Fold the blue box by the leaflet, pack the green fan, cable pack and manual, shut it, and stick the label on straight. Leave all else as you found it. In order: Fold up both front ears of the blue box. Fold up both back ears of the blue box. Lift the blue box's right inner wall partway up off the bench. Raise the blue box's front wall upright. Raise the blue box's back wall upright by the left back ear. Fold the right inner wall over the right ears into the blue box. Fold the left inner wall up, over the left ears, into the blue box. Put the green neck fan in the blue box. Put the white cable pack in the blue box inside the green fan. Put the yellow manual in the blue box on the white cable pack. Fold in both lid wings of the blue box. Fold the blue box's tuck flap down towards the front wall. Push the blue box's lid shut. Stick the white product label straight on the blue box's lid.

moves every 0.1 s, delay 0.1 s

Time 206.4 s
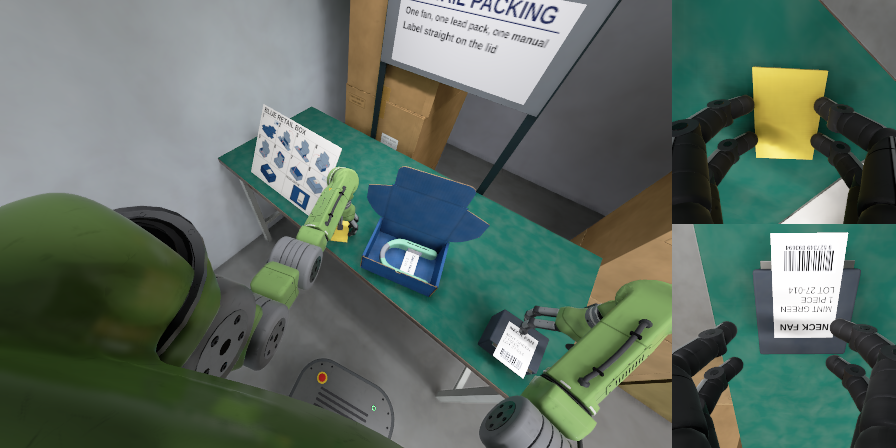C554 R629662280500600500425500567080t518452647i518548647m482547647r482452647e569619235 L505692382500600500401500511050t518533646i518467646m482468646r482534646e478620310

L499492500t500502500m500498500r500501500
L499493499
hold
L500498499
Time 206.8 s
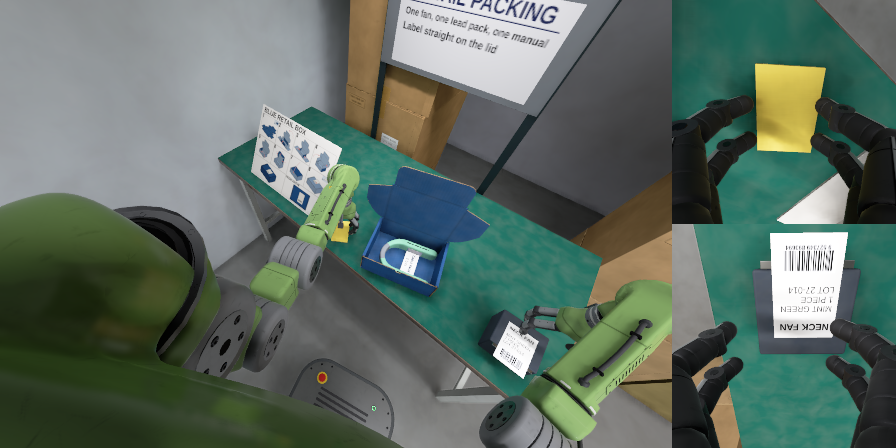C554 R629662280500600500425500567080t518452647i518548647m482547647r482452647e569619235 L505690382500600500401500511052t518534646i518466646m482467646r482534646e478619310

hold
L499501500500501500500
L497504503500503500500
L496507504500504500500
